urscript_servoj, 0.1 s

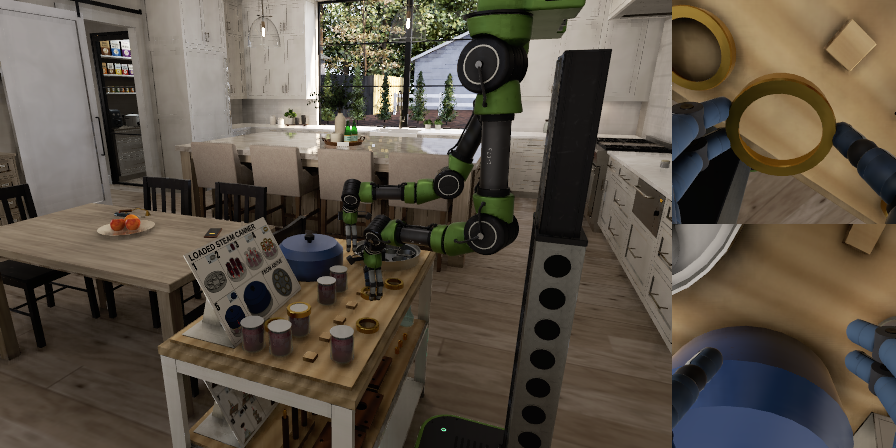R joints -7 15 73 -38 -76 -104, 580 -221 939, -1 1 -100, -46 89 2, 84, tips 0 -51 145, 12 50 147, -12 50 147. L joints -21 -11 95 27 -54 134, 399 60 896, -1 2 -100, 55 -83 -2, 64, tips 0 40 145, 12 -42 147, -12 -42 146. Torso joints 828. Base. Camera 16 1293 1516, 36 -88 -29, -92 -38 0
servoj([-0.1263, 0.2584, 1.2677, -0.6569, -1.3209, -1.8219]) # right
rq_move(85) # right
set_thumb([0.000, -0.051, 0.145]) # right
set_index([0.012, 0.050, 0.147]) # right
set_middle([-0.012, 0.050, 0.147]) # right
servoj([-0.3593, -0.1996, 1.6635, 0.4718, -0.9376, 2.3363]) # left
rq_move(125) # left
set_thumb([0.000, 0.040, 0.145]) # left
set_index([0.012, -0.042, 0.147]) # left
set_middle([-0.012, -0.042, 0.146]) # left
set_torso([0.828])
set_base([0.000, 0.000, 0.0000])

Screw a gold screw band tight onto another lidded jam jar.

servoj([-0.1264, 0.2596, 1.2655, -0.6573, -1.3203, -1.8214]) # right
set_thumb([0.000, -0.052, 0.146]) # right
servoj([-0.2230, -0.2036, 1.7853, 0.4329, -1.0404, 2.4087]) # left
rq_move(155) # left
set_thumb([0.000, 0.010, 0.137]) # left
set_index([0.012, -0.014, 0.142]) # left
set_middle([-0.012, -0.017, 0.143]) # left
set_base([0.000, 0.000, -0.0001])
